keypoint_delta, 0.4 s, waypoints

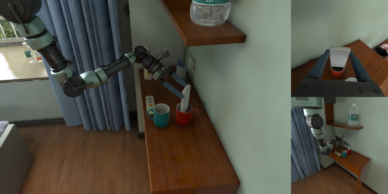R 143 511 698, 75 49 -45, -51 0 -86, 61. Camera 682, -2 61 79, 100 3 0

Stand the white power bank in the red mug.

R499510500496500492506500509
